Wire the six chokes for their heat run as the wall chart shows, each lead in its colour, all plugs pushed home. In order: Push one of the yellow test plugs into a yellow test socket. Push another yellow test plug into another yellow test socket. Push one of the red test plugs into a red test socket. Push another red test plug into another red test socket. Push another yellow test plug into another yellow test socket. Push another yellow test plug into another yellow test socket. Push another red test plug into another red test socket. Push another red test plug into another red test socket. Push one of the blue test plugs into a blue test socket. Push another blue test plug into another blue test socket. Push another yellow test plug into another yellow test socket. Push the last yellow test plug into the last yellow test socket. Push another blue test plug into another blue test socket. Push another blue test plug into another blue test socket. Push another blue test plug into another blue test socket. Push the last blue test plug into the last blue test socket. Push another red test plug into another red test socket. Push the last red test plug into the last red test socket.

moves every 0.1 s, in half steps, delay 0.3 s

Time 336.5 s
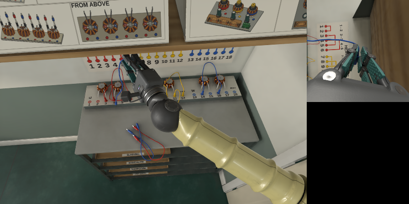C557 R479606361453501588531406517011e600626239

hold
hold
hold
hold
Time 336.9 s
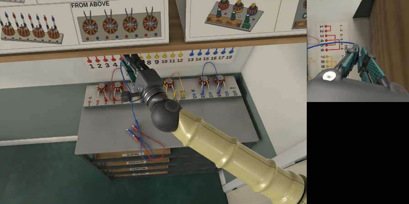C557 R479606361453501588531406517011e600626239

hold
hold
hold
hold
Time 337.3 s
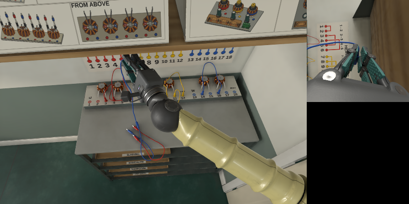C557 R479606361453501588531406517011e600626239

hold
hold
hold
hold
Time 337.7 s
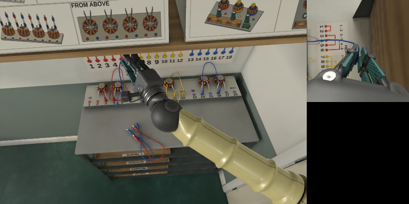C557 R479606361453501588531406517011e600626239

hold
hold
hold
hold
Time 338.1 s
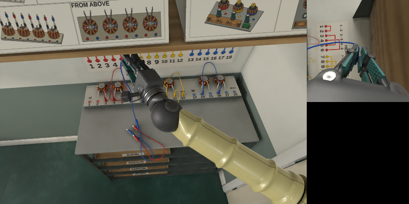C557 R479606361453501588531406517011e600626239

hold
hold
hold
hold
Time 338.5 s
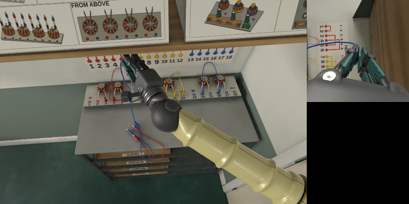C557 R479606361453501588531406517011e600626239

hold
hold
hold
hold
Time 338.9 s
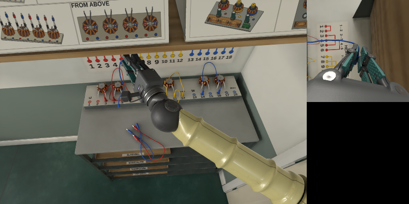C557 R479606361453501588531406517011e600626239

hold
hold
hold
hold
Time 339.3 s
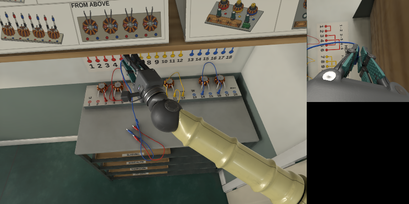C557 R479606361453501588531406517011e600626239

hold
hold
hold
hold
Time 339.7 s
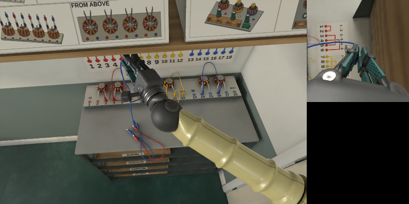C557 R479606361453501588531406517011e600626239

hold
hold
hold
hold
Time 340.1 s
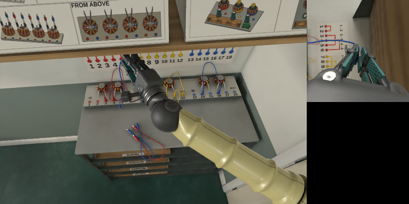C557 R479606361453501588531406517011e600626239

hold
hold
hold
hold
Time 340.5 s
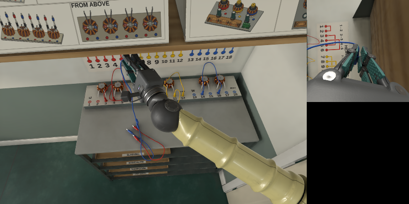C557 R479606361453501588531406517011e600626239

hold
hold
hold
hold
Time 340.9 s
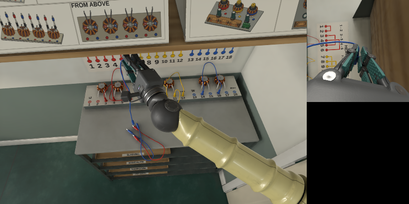C557 R479606361453501588531406517011e600626239

hold
hold
hold
hold
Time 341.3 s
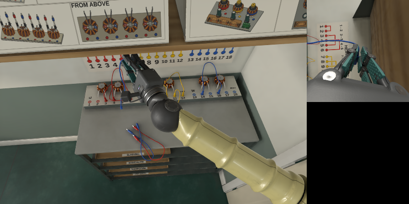C557 R479606361453501588531406517011e600626239

hold
hold
hold
hold
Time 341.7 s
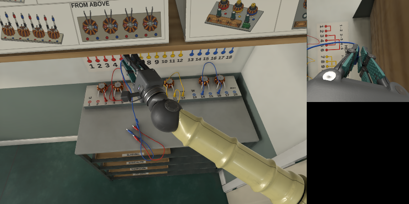C557 R479606361453501588531406517011e600626239

hold
hold
hold
hold
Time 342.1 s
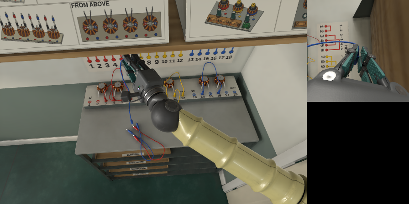C557 R479606361453501588531406517011e600626239

hold
hold
hold
hold
